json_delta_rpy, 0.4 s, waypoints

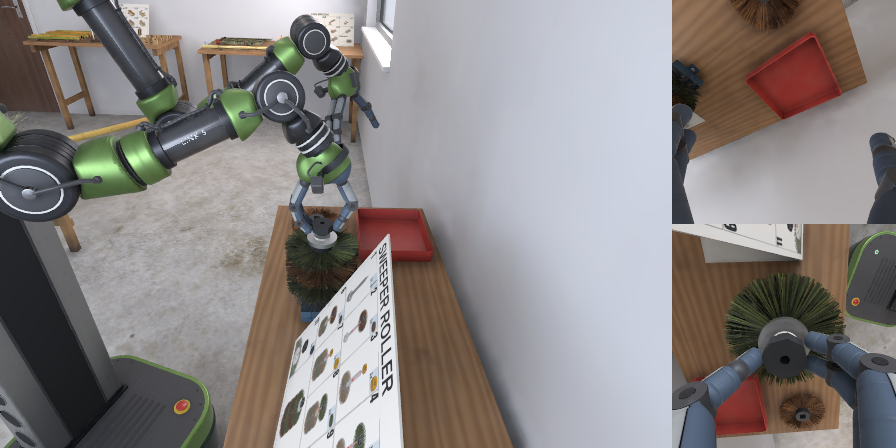R 593 168 215, 0 0 -100, -95 -32 0, 36, tips 0 -27 146, 12 26 147, -12 26 147. L 557 486 275, 35 -13 -93, 34 94 0, 126, tips 0 85 140, 12 -84 141, -12 -84 141. Base. Camera 802 -397 601, -26 80 -54, 94 33 3

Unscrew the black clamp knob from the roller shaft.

{"right": {"position": {"x": -0.4, "y": 0.0, "z": -1.3}, "rotation": {"roll": -0.3, "pitch": 0.0, "yaw": -56.3}, "grip": 0.35, "thumb": {"thumb_x": 0.0, "thumb_y": -2.1, "thumb_z": 0.0}, "index": {"index_x": 0.0, "index_y": 1.3, "index_z": 0.1}, "middle": {"middle_x": 0.0, "middle_y": 1.7, "middle_z": 0.1}}, "left": {"position": {"x": 0.2, "y": 0.2, "z": -0.2}, "thumb": {"thumb_x": 0.0, "thumb_y": 0.3, "thumb_z": -0.2}, "index": {"index_x": 0.0, "index_y": -0.6, "index_z": -0.1}, "middle": {"middle_x": 0.0, "middle_y": -0.6, "middle_z": -0.1}}, "base": {"forward": 0.1, "left": 0.1, "turn_left": 0.0}}
